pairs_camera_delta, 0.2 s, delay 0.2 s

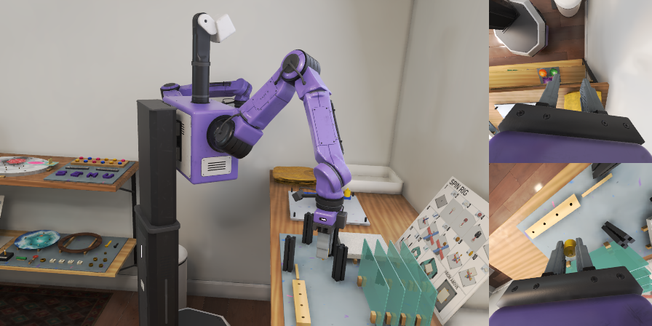R 206 228 1088, -4 96 28, 43 -23 87, 22. L -21 -142 1984, -4 96 29, 31 -26 91, 40. Base. Camera 666, 5 -96 -29

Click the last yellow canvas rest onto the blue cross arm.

R: position x=+69 y=-51 z=+93 rotation rx=+0.5 ry=-0.1 rz=+0.0 grip=-22 | L: position x=+0 y=+0 z=+0 | base forward=+0 left=+0 turn_left=+0.0
